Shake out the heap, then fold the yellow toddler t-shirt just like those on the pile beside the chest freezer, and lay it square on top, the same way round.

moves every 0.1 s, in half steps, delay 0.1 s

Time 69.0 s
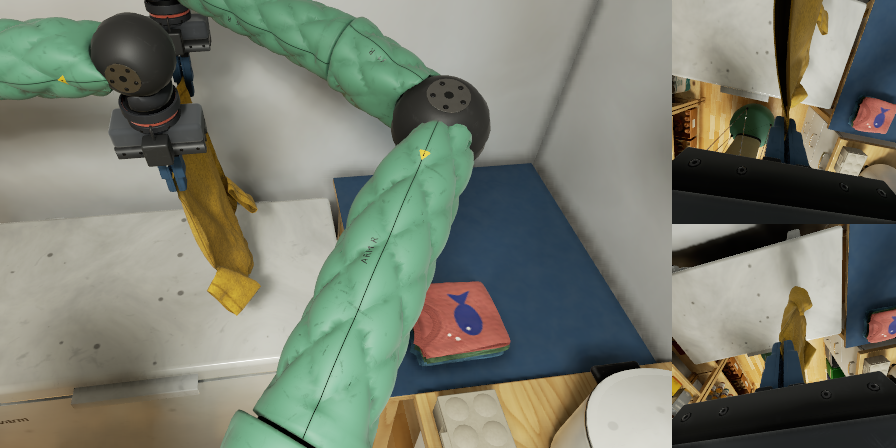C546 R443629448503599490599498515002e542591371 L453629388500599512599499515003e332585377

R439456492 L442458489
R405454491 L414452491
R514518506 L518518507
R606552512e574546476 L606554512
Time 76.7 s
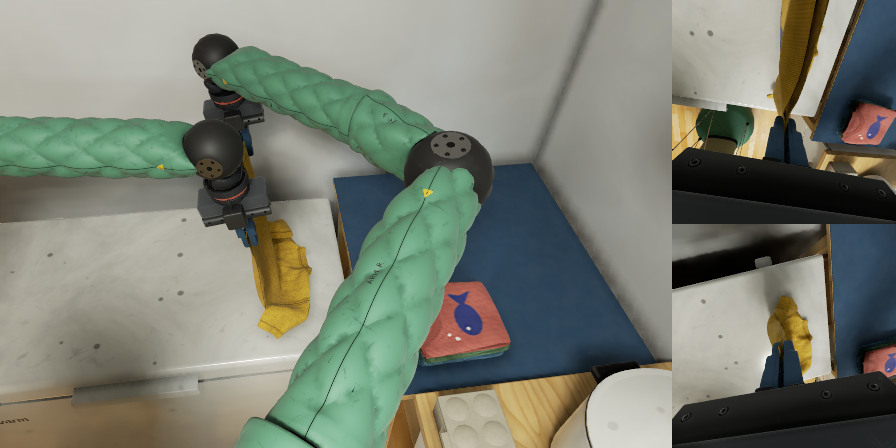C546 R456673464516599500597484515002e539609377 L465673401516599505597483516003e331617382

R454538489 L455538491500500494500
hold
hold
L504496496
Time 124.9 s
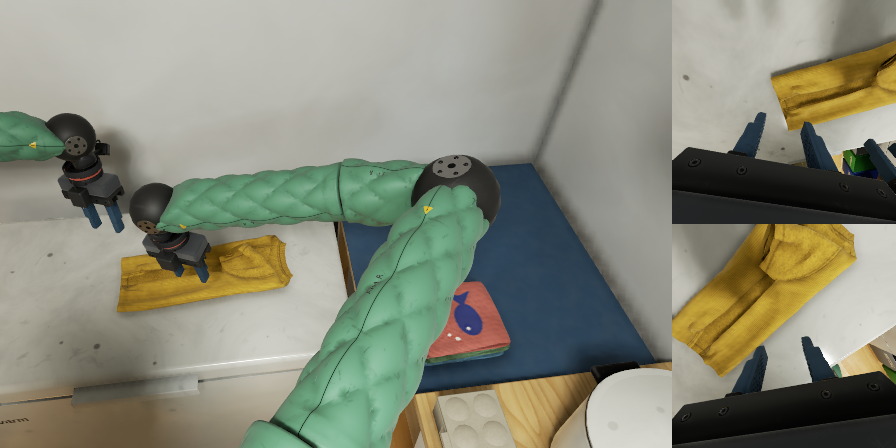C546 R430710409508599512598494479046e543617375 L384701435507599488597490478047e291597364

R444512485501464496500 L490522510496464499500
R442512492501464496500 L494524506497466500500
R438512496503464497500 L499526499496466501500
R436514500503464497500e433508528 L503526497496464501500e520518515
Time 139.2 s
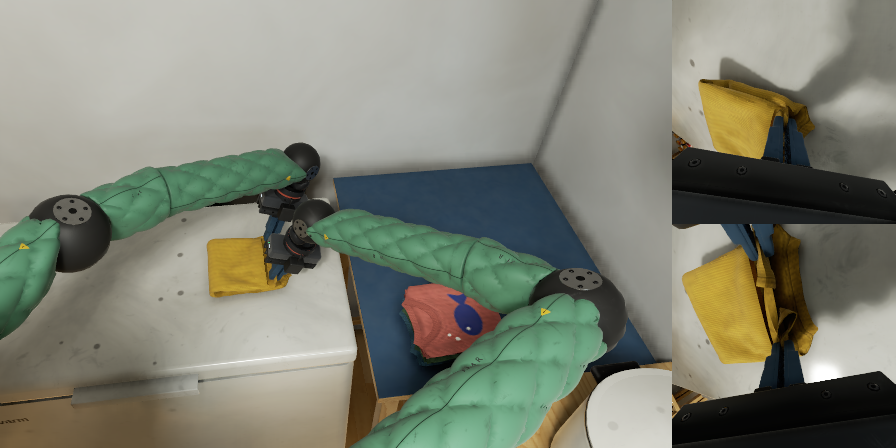C546 R472729427457590507589541520004e583637343 L466729455464590477589541520004e403642376

hold
hold
hold
R496496499
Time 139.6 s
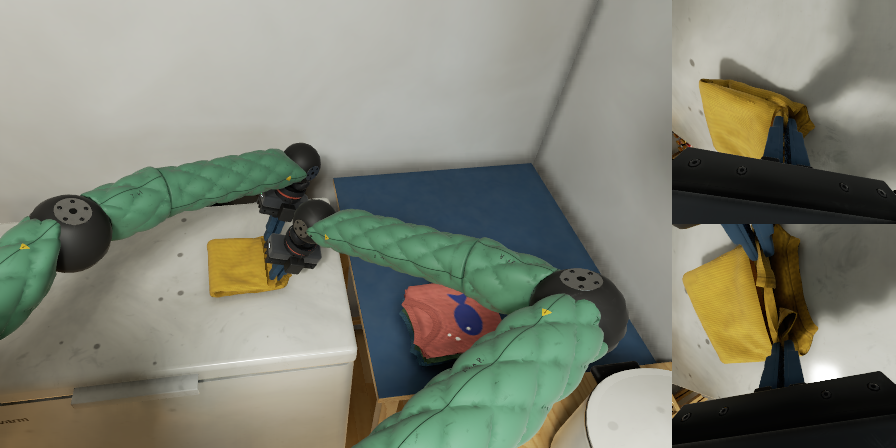C546 R471729427457590507589541520004e583637343 L465729455464590477589541520004e403642376

hold
hold
R499496499
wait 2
R497496497
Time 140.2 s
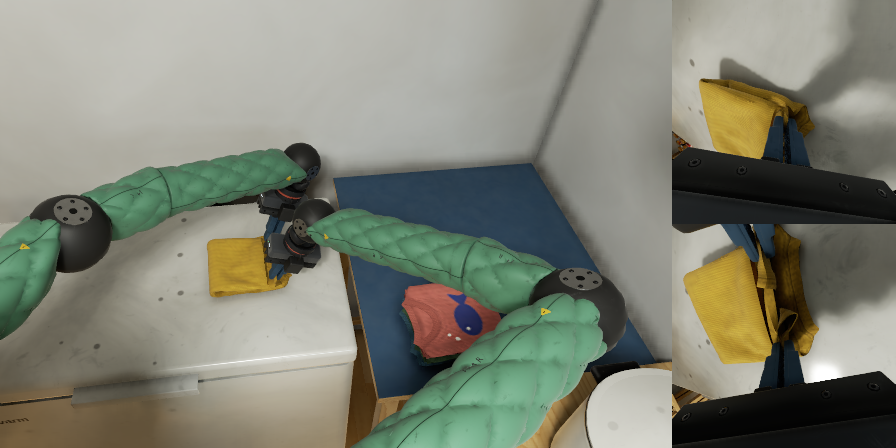C546 R471729428457590507589541520004e582637343 L466729455464590477589541520004e403642376

R499496499501500499516 L494496494500500497515
R503494497501502496500 L497494494
R503492497501502496514 L499492496500500497513
R503492497501500496500 L502492493501500496500
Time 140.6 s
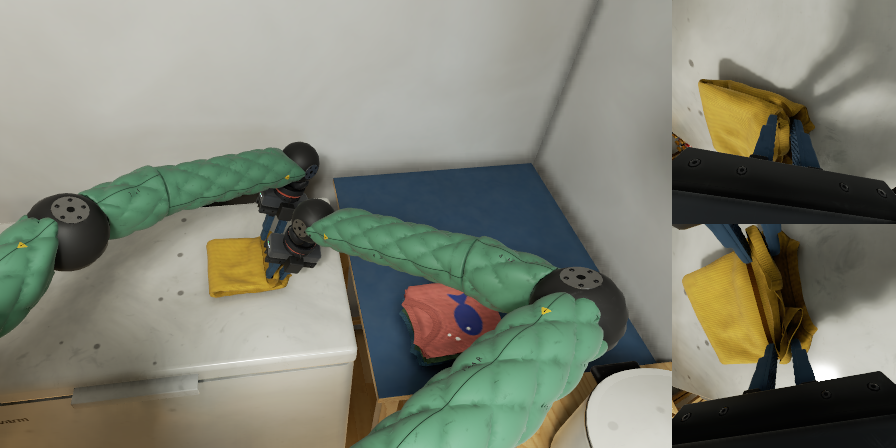C546 R472729428459591508590539519025e583636343 L466729455465591476590539520025e402642377

R503490497500500494500 L500490494502500493500
R506484500500500492500 L503486497502500493500
R510476502503500489506 L507478499503500489506
R511470500503500486500 L510468499505500485500
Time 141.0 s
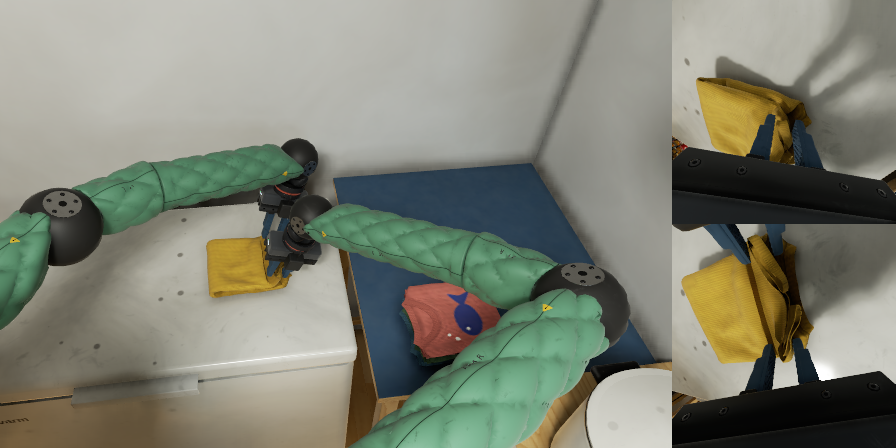C546 R474726428464593509592533520031e583634343 L468726455471593478592533520030e398639378

R511462500503500483513e490472515 L508460500503500483514
R508454500505500482500e486470517 L510454499503500480500
R506454500503500483512 L506456497503500483512
R500460497502500490500 L500460497502500490500
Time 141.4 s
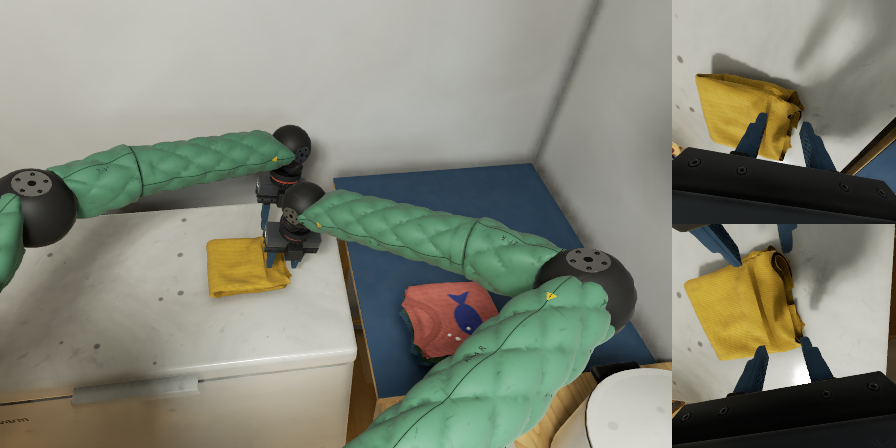C546 R476717429476596511596521521056e582626344 L470717456483597481596521521056e388631381

R499476496500500494500 L500476494501500496500
hold
R499496499
L497498497
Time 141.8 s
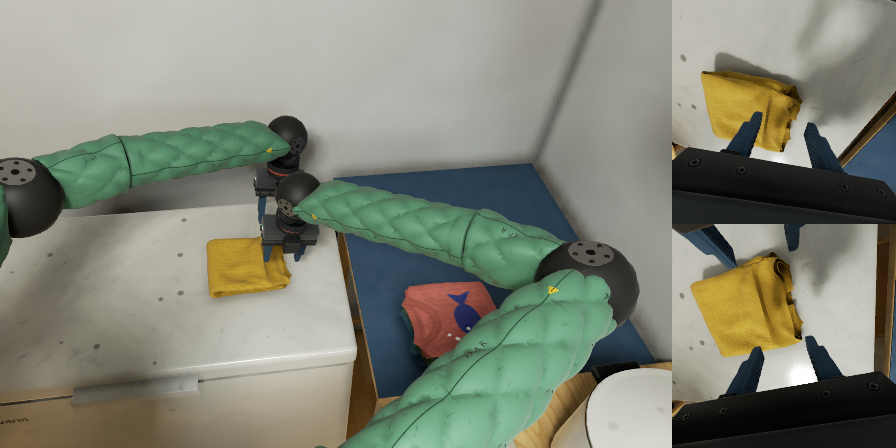C546 R476715429478597511596519520056e582625345 L470715456485597481596519521056e387630382

hold
R497510497 L496510496500500497500
R500536497501498496500 L499534496500500494500
R500554497 L499552496
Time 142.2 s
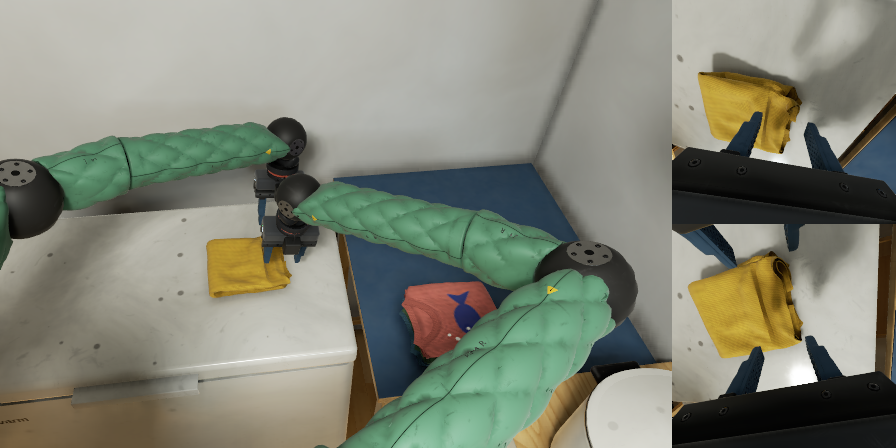C546 R476719428480597512596518521056e581627345 L470719456487597481596517521056e386632382

R500554497500500497500 L500554497
R501548499 L499548496
R500538497 L497538494
R497528497 L496528496
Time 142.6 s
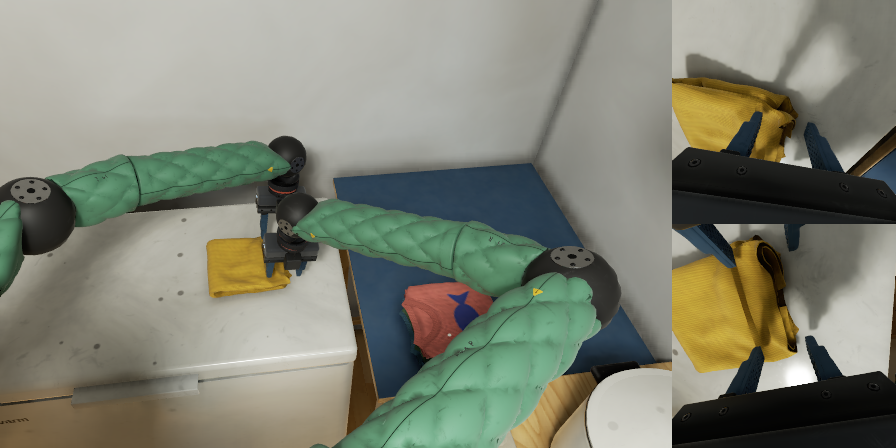C546 R477730429481597511596517521056e579632347 L471730456487597481596517521056e389639381

R496520496e486514514 L497520494
R497512497e487510512 L497512497
R499506499e490510510 L497506497
R499504499e491512508
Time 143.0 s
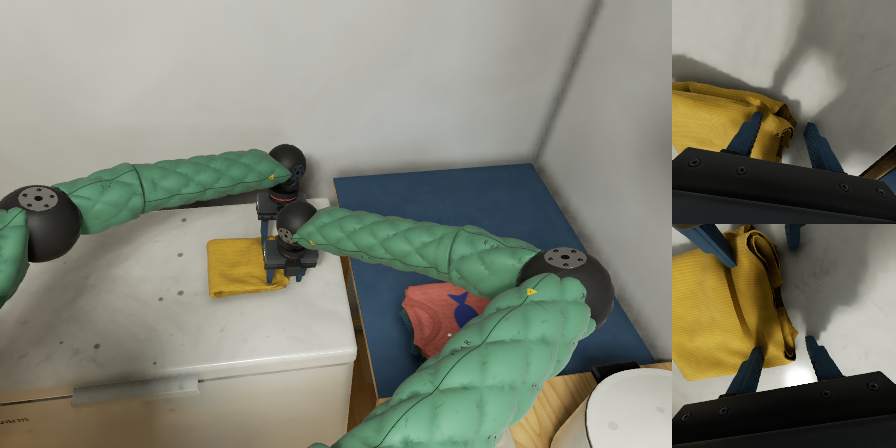C546 R477734428481597512596517521056e578633348 L470734456487597481596517521056e390641380

Re491510508 L497498497
hold
hold
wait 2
R496498499500500503492 L494498494500500503491
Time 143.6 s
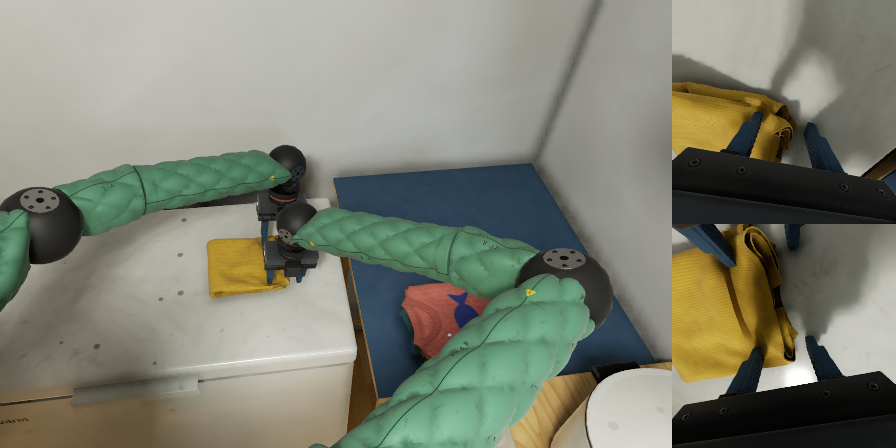C546 R477734428481597512596517521056e578633348 L471734456487597481596517521056e391642380

R494498497500500506485 L493500493500500506485
R492500497500500508500 L490500493498500507500
R490498496500500508493 L487500493497500508486
R487498496498500510500 L487498493497500511500
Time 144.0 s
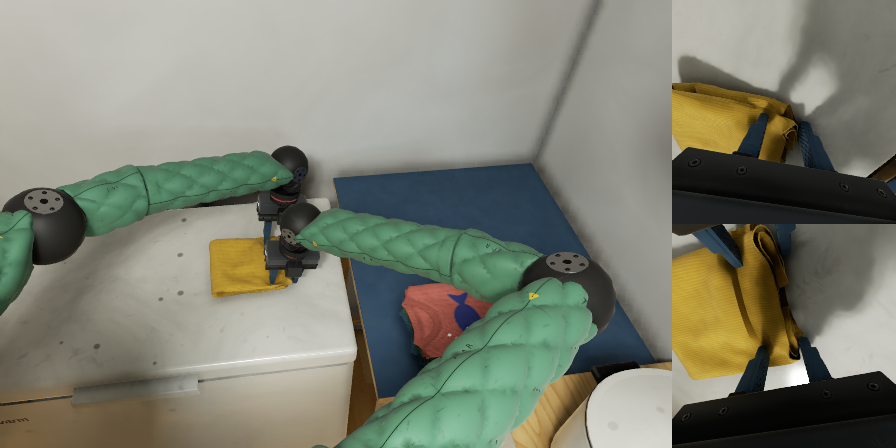C546 R476734428476597511596521521034e579634347 L470734456484597480596520521034e392642379

R489498497497500511493 L487498493498500513492
R489498497498500513500 L487500493498500513500
R490498496500500511492 L486498494497500511493
R490498496498500510500 L485498493497500511500
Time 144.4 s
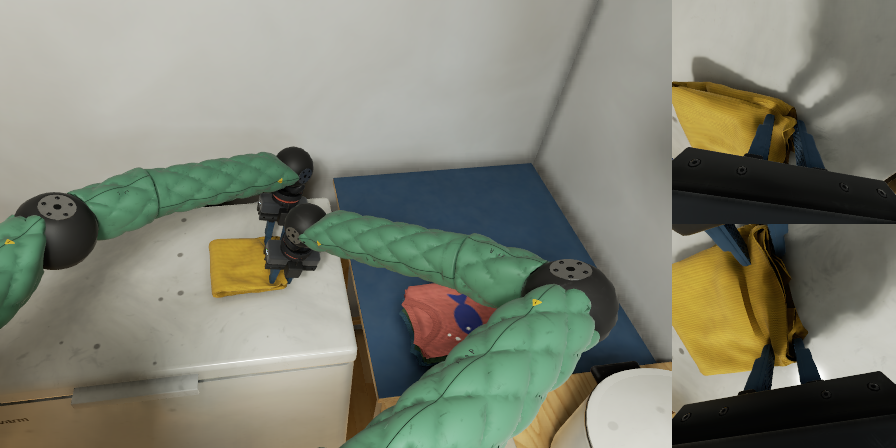C546 R474734428467594510593530520019e580636345 L468734455475594478593530520020e398643377

R490496496498500510492 L486496491498500510492
R489496497497500508500 L487496493500500508500
R492496497498500507494 L489494494498500507494
R493496496500500506494 L490494493500500506494
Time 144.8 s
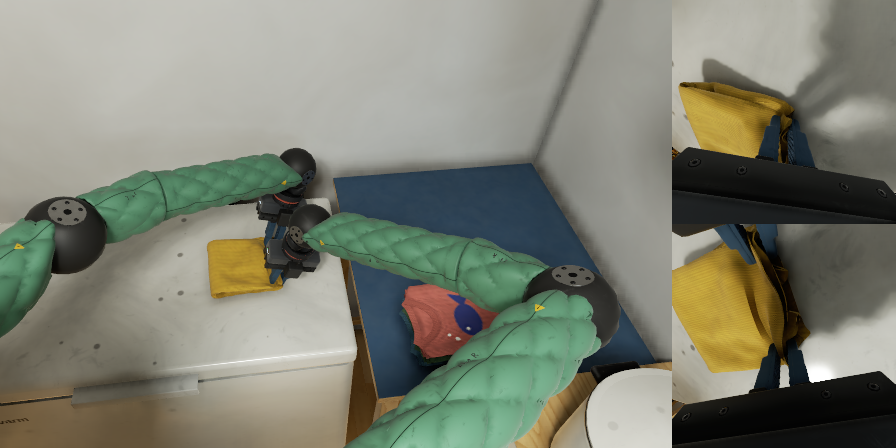C546 R472733428461592508591536520005e581637344 L466734455469592476591536520006e401644376

R496498496 L492496491
L493496493501500501500
R496500499500500500500 L494498494
R497500497500500500490 L497498494499500501500
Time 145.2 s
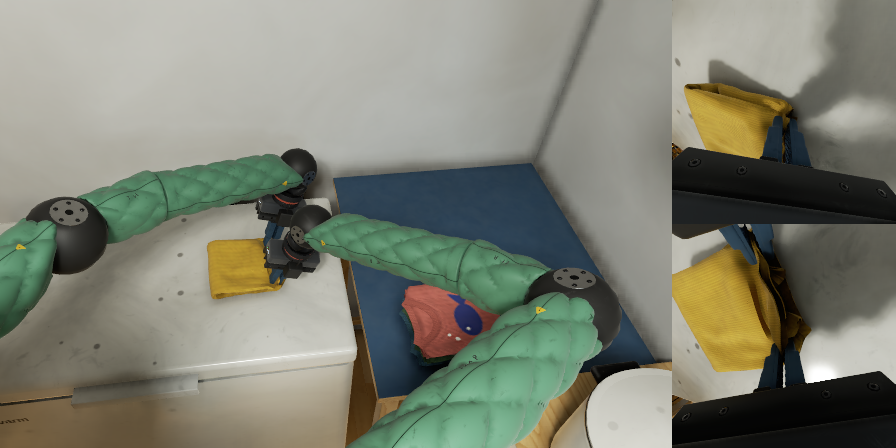C546 R472733428460591508590538520005e581638344 L465734454467592477590538520006e401643376

hold
hold
hold
R497484497500500497500 L490482496503500497500
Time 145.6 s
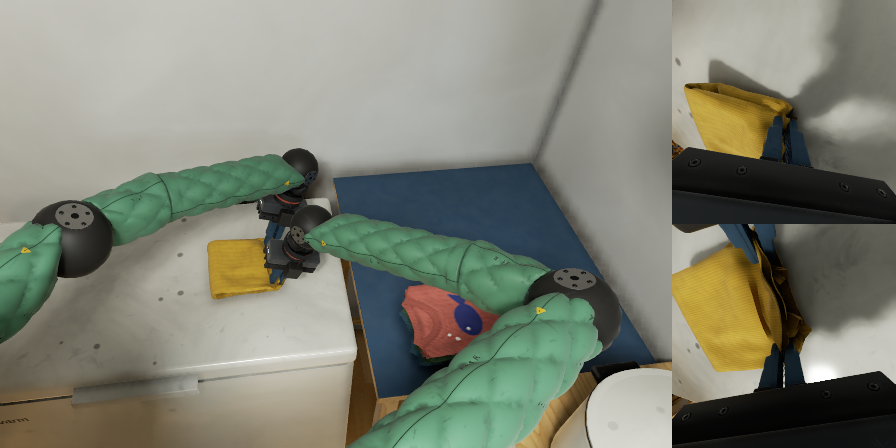C546 R471733427460591508590538520004e581638344 L466734454467591476590538520006e403644376

R494470497499500493500e490486515 L490466496504500493500
R492458497500500489500e487480518 L490456498504500490500
R490450496502500487500e487478518 L490454496503500489500
R489446494503500486500e485476520 L486446494503500486500
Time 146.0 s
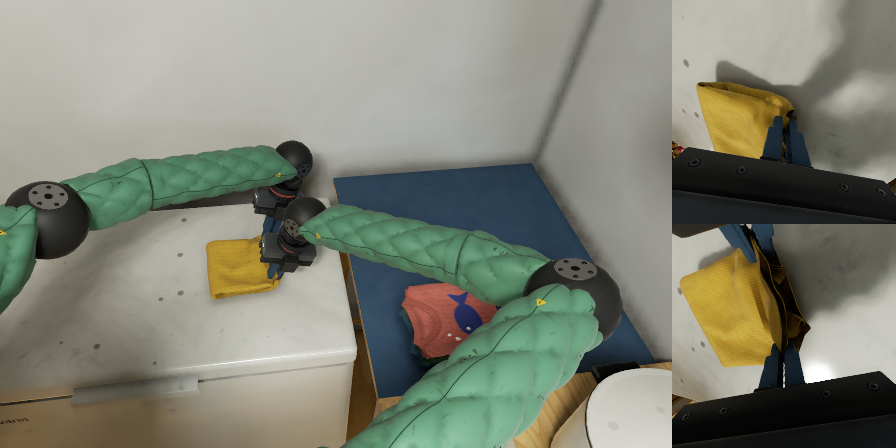C546 R470726427466594508593532520004e581632345 L464726455472594479592532521006e391636380

R483450494502500487500e485480520 L485450493503500486500
R486464497502500493500e486490517 L486462497
Re490498513 L496486496500500497500
L500498497499500499500e531522492
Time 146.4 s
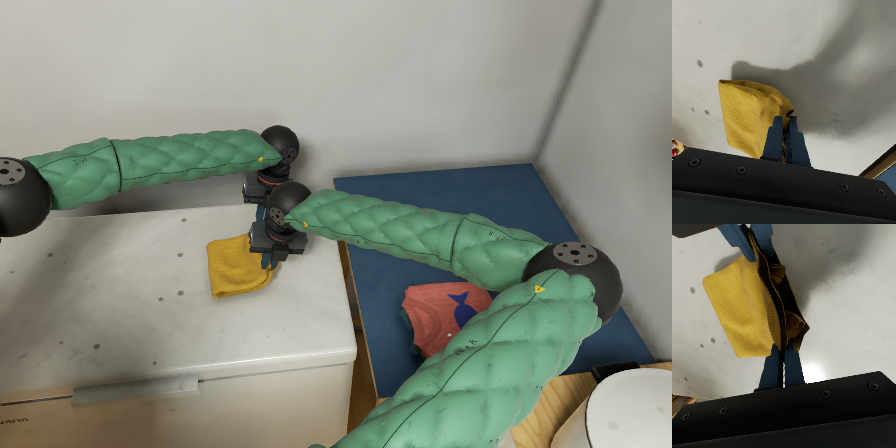C546 R468719427471595510594526521004e579628347 L462719454478596481594526521006e382631383

Re491512508
hold
hold
R497494497501500499500
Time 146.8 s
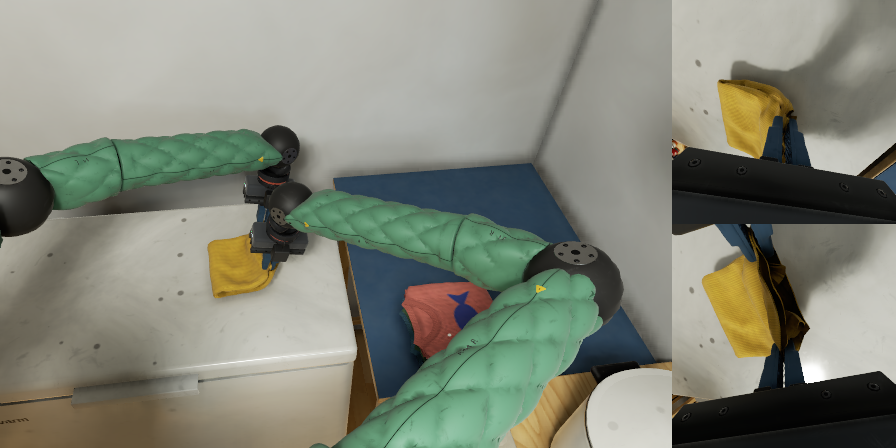C546 R468719427471595509594526521004e579629347 L462719454479596480594526521006e382630383

hold
L496496496
L496496496
hold
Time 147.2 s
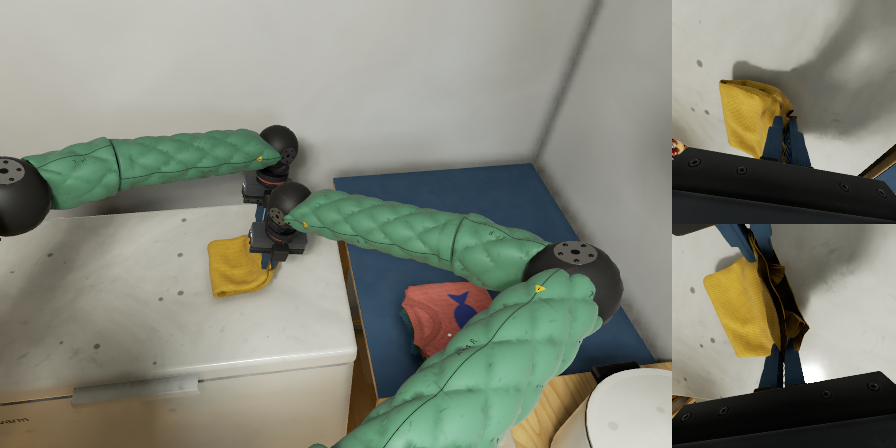C546 R468719427472595510594526521004e579628347 L462719454479596480594525521006e382630383

hold
R489466497502500493500 L492466494500500494500
R479432493502500487500 L485432493500500489500
R472410491503500483500 L475410494503500483500
R473408492505500482500 L473408492505500482500
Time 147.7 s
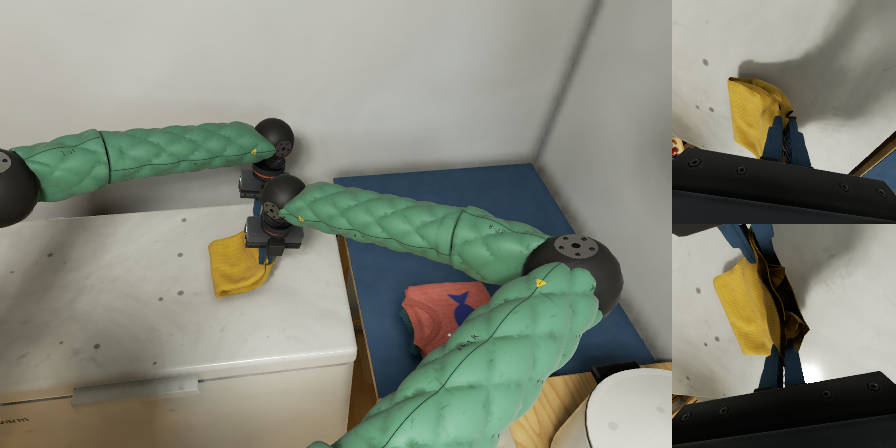C546 R466710426477597511596520521004e577623349 L460710453484597480596520521006e371622384

R479404495503500480500e470450529 L477404494505500482500
R485404495503500480500e468444528 L486404494502500482500
R492406497503500480500e474450522 L492404497502500482490
R497410497503502483500e476456518 L494408497503500483500
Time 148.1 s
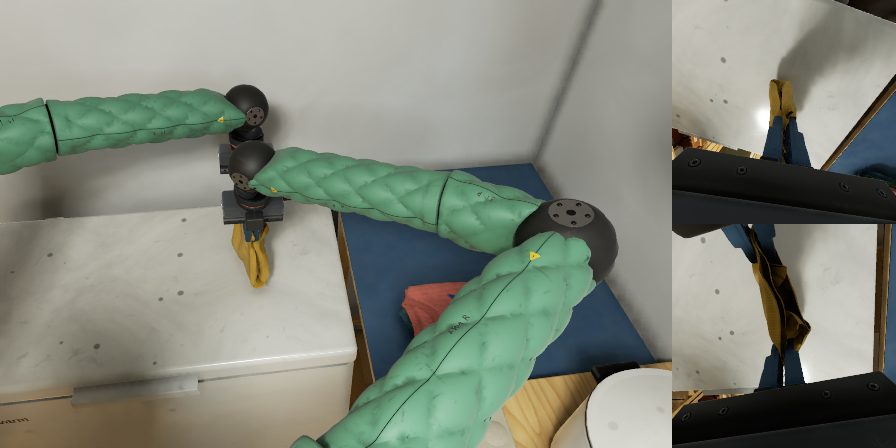C546 R462692425489598514597508522004e574613352 L456692453495598483597508521006e359614385

R496416496503500486500e478460515 L497416497503500486500
R496428496503500489500e481470512 L496430496502500490500
R499442499500500492500e481476512 L497440497500500492500
R499460499500500494500 L499460496502500493500
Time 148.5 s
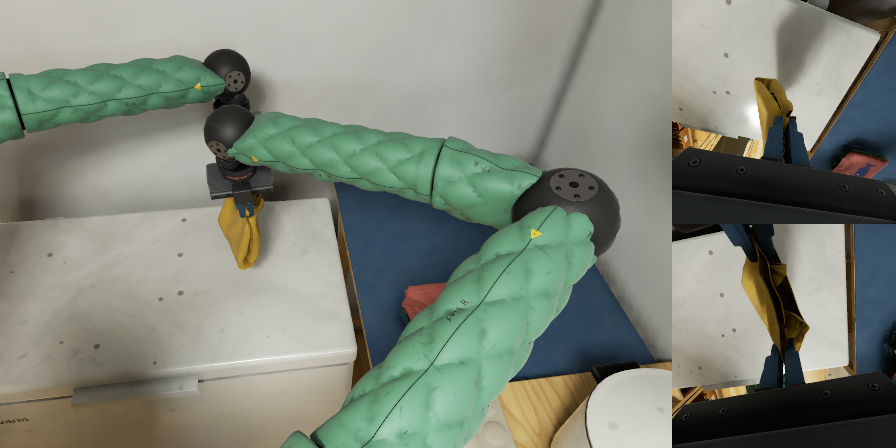C546 R462673425500599516598497521004e570602354 L456673452506599485598497521005e350605384

R496478499 L499478499
R497492497 L499490499
hold
hold
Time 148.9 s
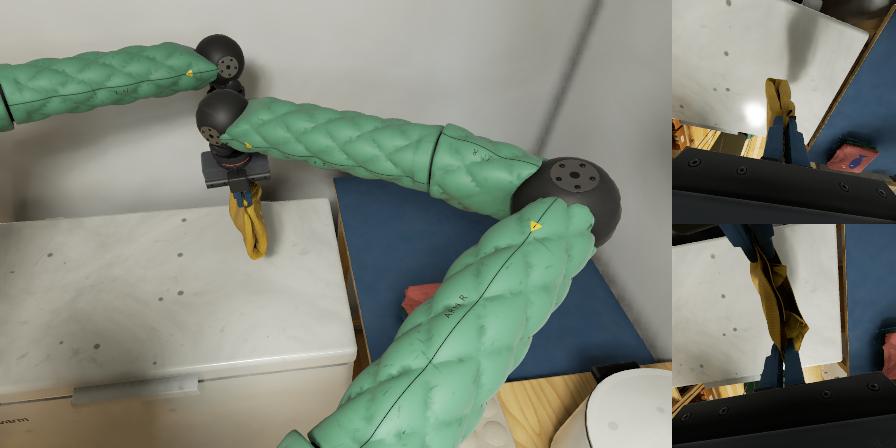C546 R462670425501599516598495521004e570601354 L456670452508599486598495521005e349604383

hold
hold
R497496497500500497500
L497496497
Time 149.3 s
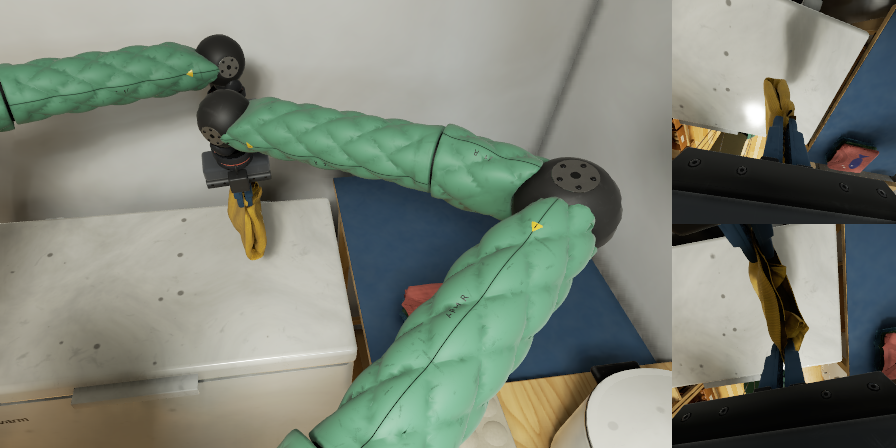C546 R462670425502599516598495521004e570600354 L456670452508599486598495521005e349604383

hold
hold
hold
hold
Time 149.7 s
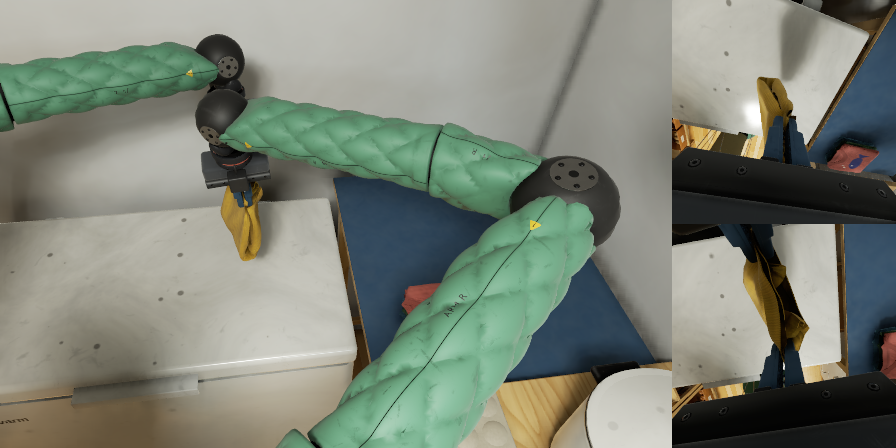C546 R462670425502599516598494521004e570600354 L456670452508599486598495521005e349604383

hold
hold
hold
hold
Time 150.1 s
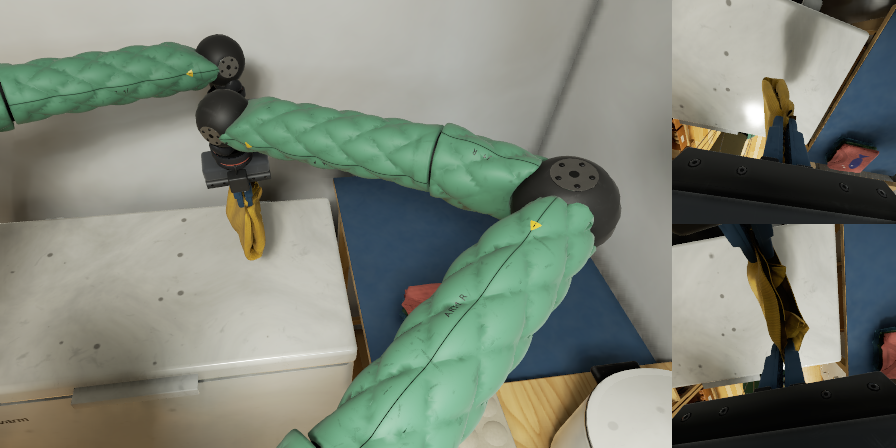C546 R462670425502599516598494521004e570600354 L456670452508599486598495521005e349604383

hold
hold
R497496497
hold
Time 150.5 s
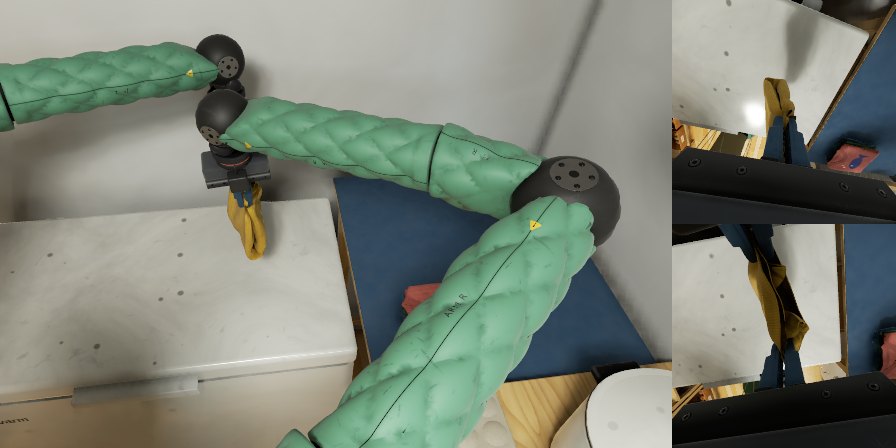C546 R462670425502599516598494521004e570600354 L456670452508599486598495521005e349604383

hold
hold
hold
hold
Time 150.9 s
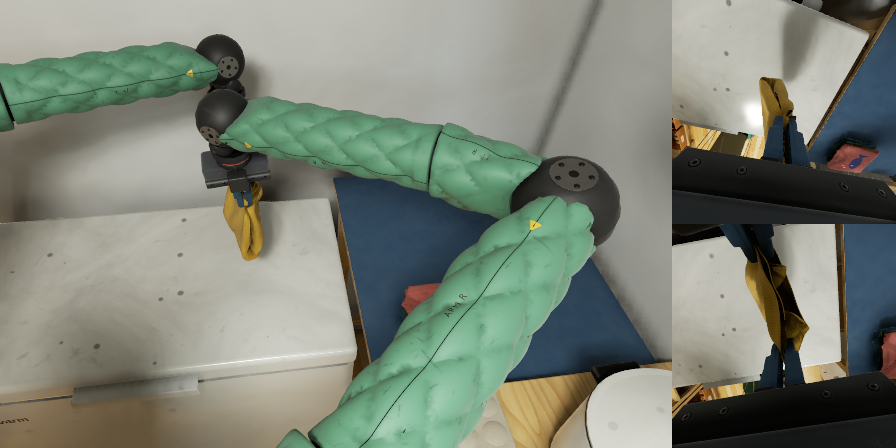C546 R462670425502599516598494521004e570600354 L456670452508599486598495521005e349604383

hold
hold
hold
hold
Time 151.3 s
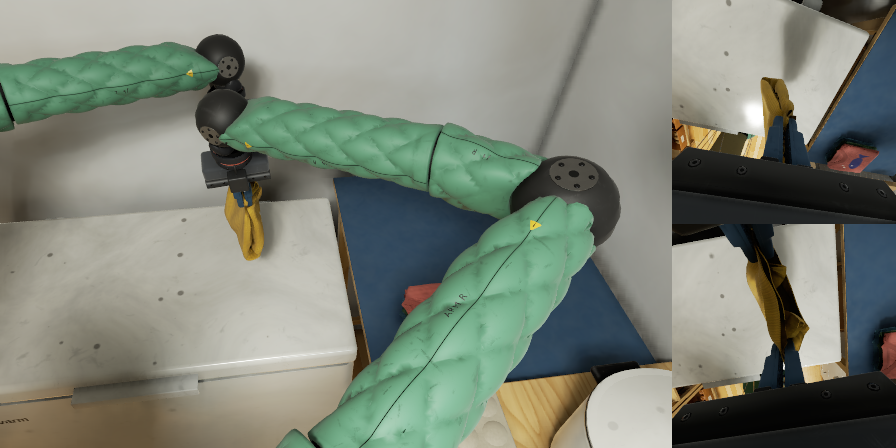C546 R462670425502599516598494521004e570600354 L456670452508599486598495521005e349604383

hold
hold
hold
hold
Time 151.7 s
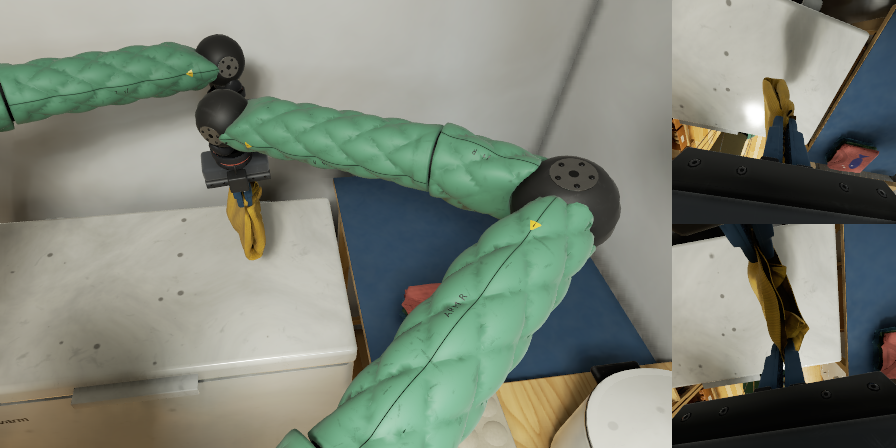C546 R462670425502599516598494521004e570600354 L456670452508599486598495521005e349604383

hold
hold
B500500497
B500500488
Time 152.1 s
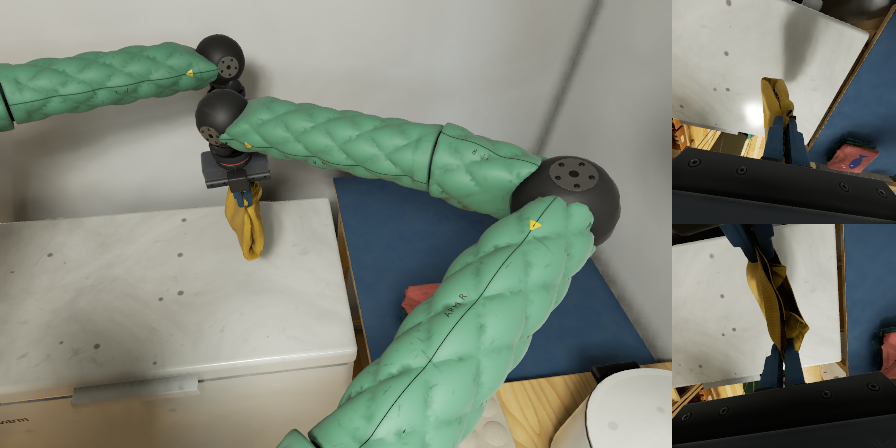C546 R462670425502599516598494521004e570600354 L456670452508599486598495521005e350604384

B500500474
B500500460
L503496494500500500500 B500500449
B500500439
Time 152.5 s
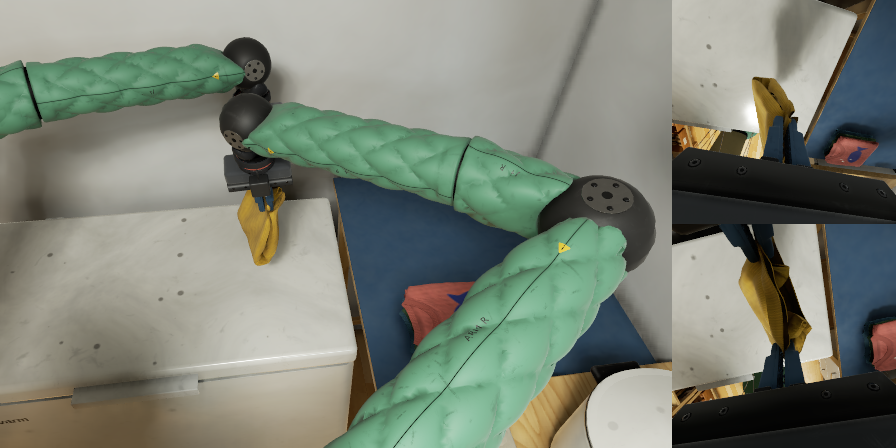C546 R476670422504599516599494514004e579600342 L472670449507599485599495514005e361604388

L497496497 B500500431
B500500430
B500500427
B500500430
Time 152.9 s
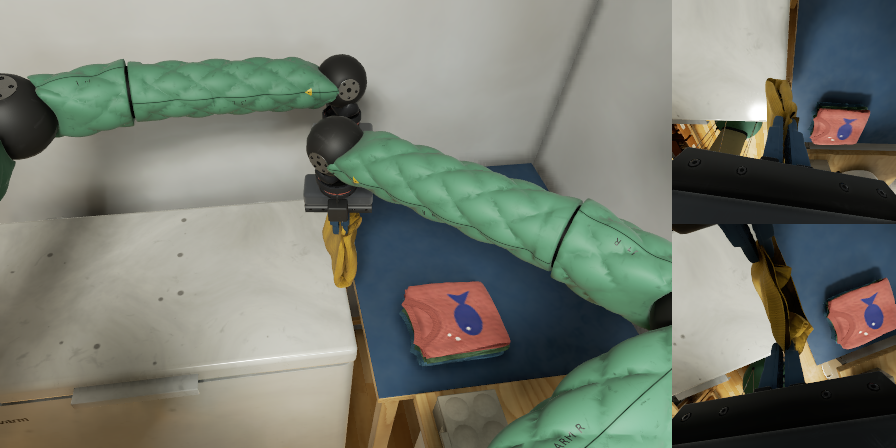C546 R517670404507599515599494491004e600600299 L519670432504599484599495491005e401604398

B500500439
B500500446
B500500457
B500499473
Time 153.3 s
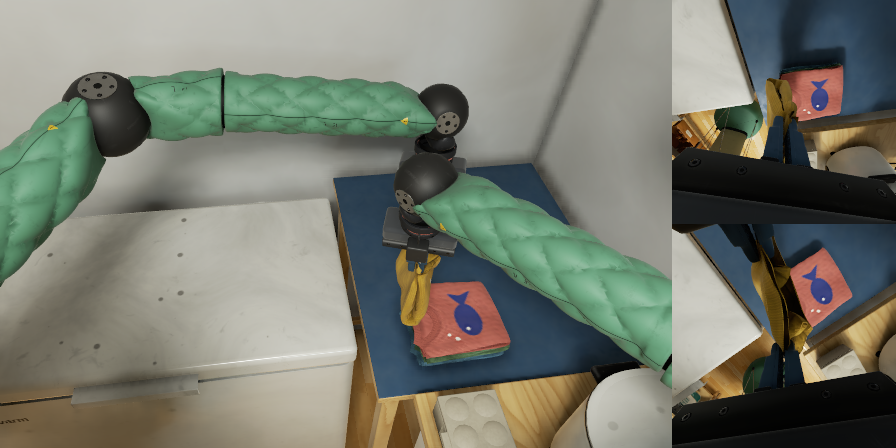C546 R545670384509599513596494474004e608600269 L552670411501599484596495474005e427604399

B500499487
hold
hold
hold
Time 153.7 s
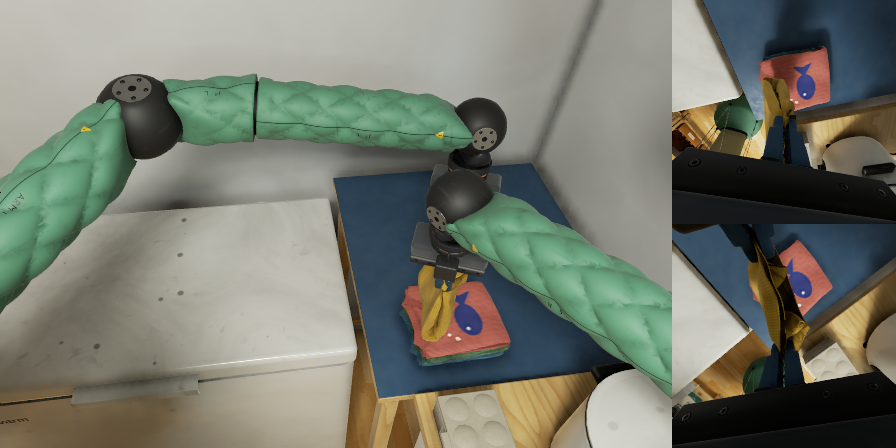C546 R550670380510599513595494471004e609600265 L558670406500599483595495471005e431604399

hold
L499496496 B500500500
hold
hold
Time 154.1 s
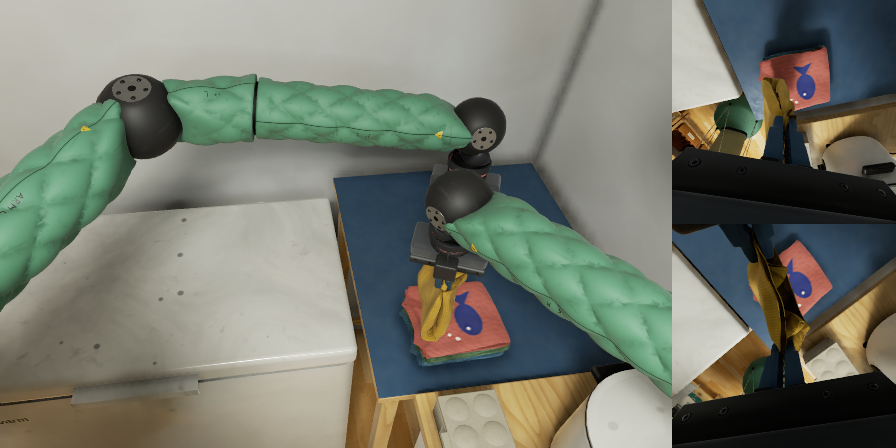C546 R551670379510599513595494470004e609600264 L559670406500599483595495470005e432604399

hold
hold
hold
hold
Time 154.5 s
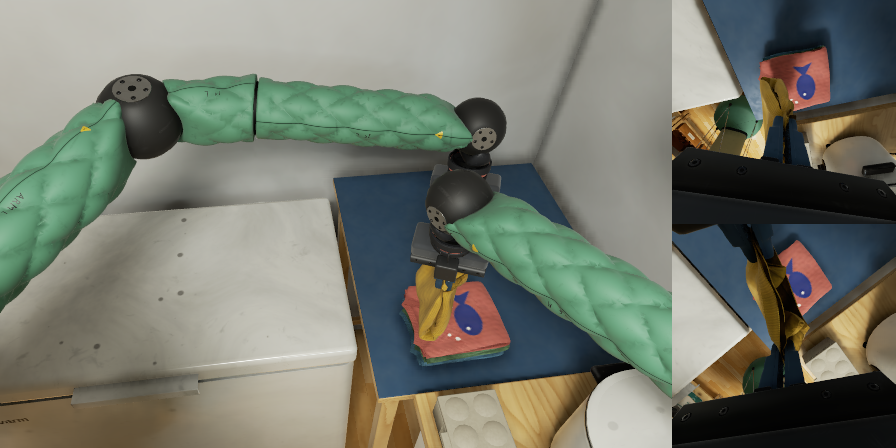C546 R550670380510599513595494470004e609600265 L558670406500599483595495470005e431604399

hold
hold
hold
R497498500 L497496500
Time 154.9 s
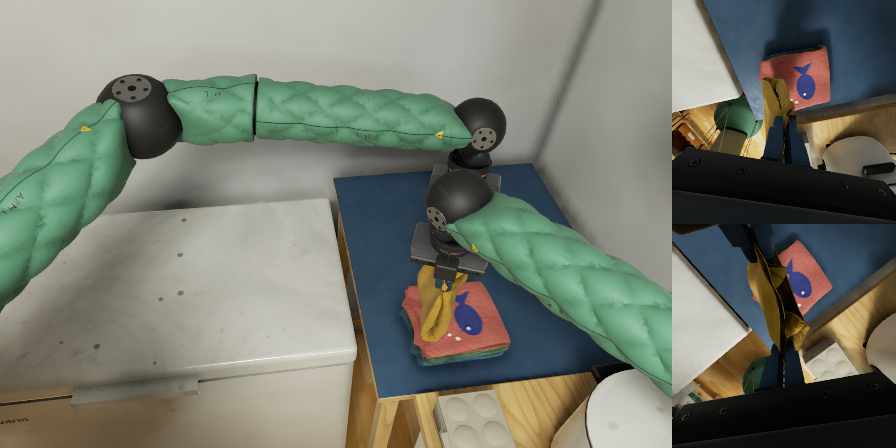C546 R550670380510599513595494470004e609600265 L558670406500599483595495470005e432604399

R510498502500496497500 L506498503500496497500
R524500505500492497500 L514502506499490496500
R538502505500486494500 L525504509499486493500
R548504507499484493500 L532504511499484493500
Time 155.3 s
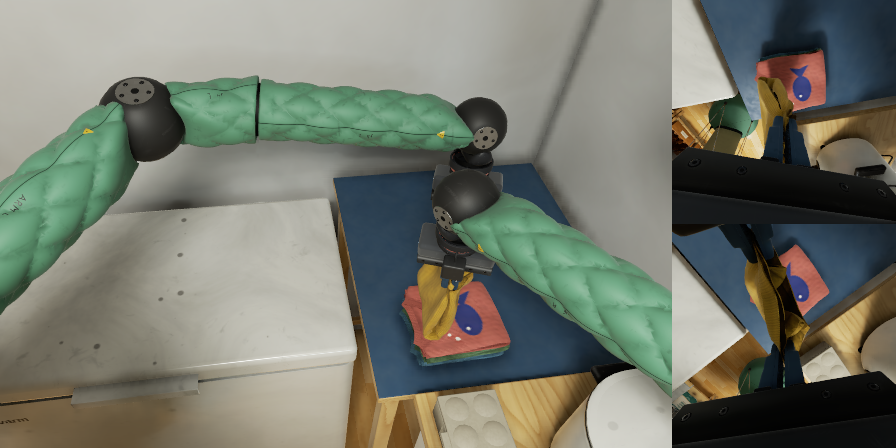C546 R556670381511598513597492477004e610601263 L562671408504598483597492477005e433606398

R556506510497482491500 L537506512499482493500
R563506511499480490500 L539506515499480490500
R565506513499478490500 L541506516500478489500
R566506514500476489500e501508499 L545506515500476489500
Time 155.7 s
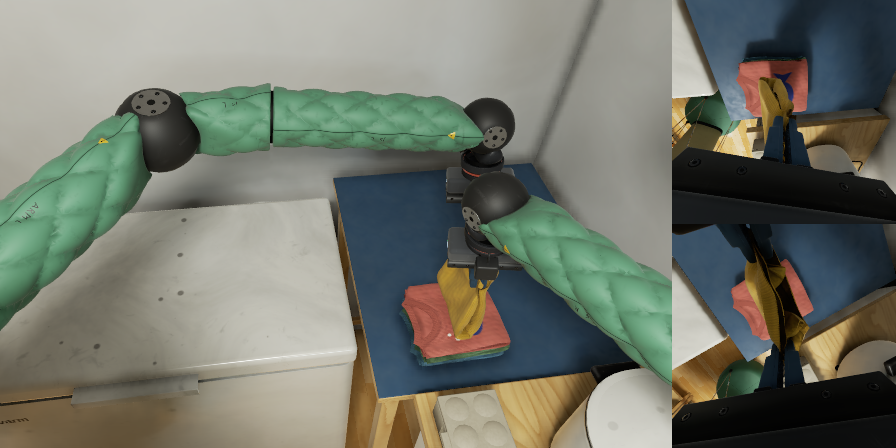C546 R570673384515598514599486492004e611603260 L571673411513598483599486492005e439609396

R563506514502476490500e501506499 L544506514502476490500
R562504512502478490500 L541506514502478490500
R558506511500480492500 L538504511500480492500
R551504512500482492500 L532504508500482492500
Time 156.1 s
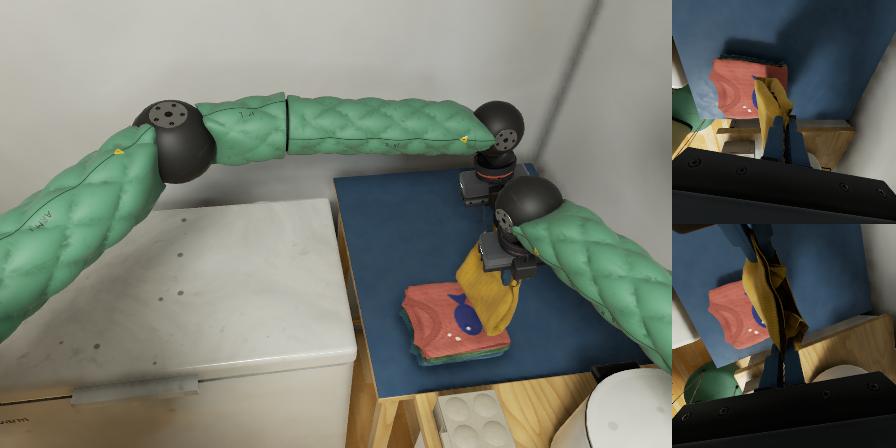C546 R584675387519597517598480508004e612604257 L581675415521597486598480508005e445611393

R541502511502486493500 L525502509502484493500
R528500506502488493500 L517502506500488494500
R514498503 L507498502
L500496500501496499500
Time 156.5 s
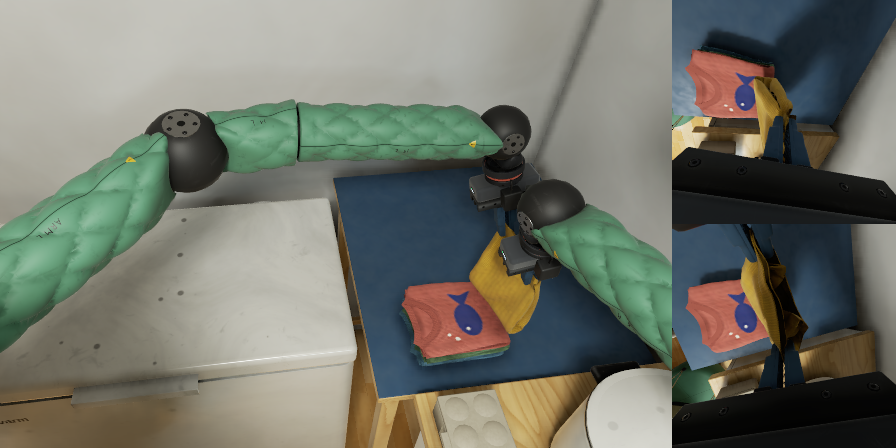C546 R591676389521596520596476516004e612605256 L586676416526596488596476516005e447613391

L496494499501498499500
hold
R496496499500498500500
hold
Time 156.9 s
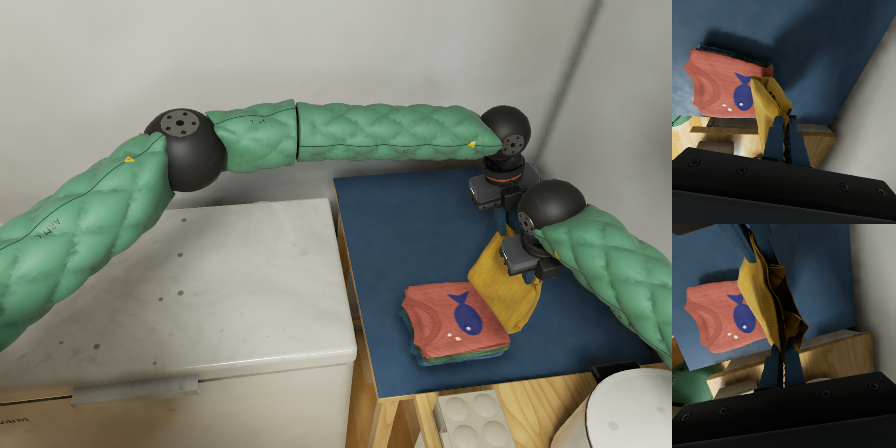C546 R591676389521596520596476517004e612605256 L586676416526596489596476517005e447612391

R499496499
hold
hold
hold
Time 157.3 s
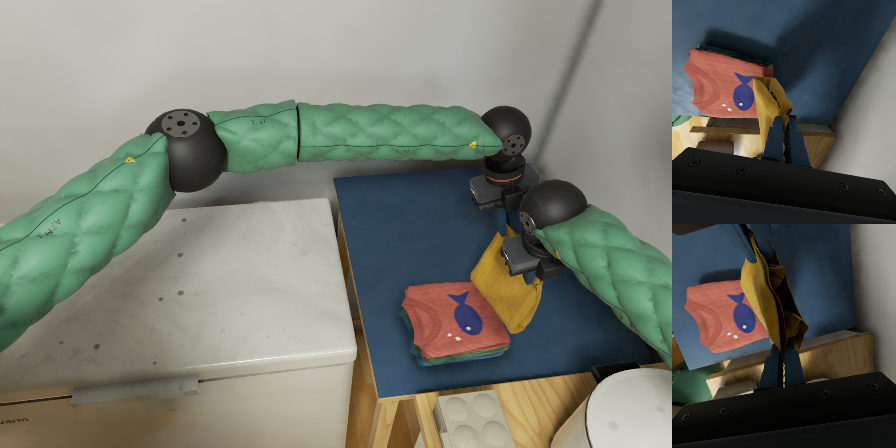C546 R591676389521596520596476517004e612605256 L586676416526596489596476517005e447613391

hold
hold
hold
hold
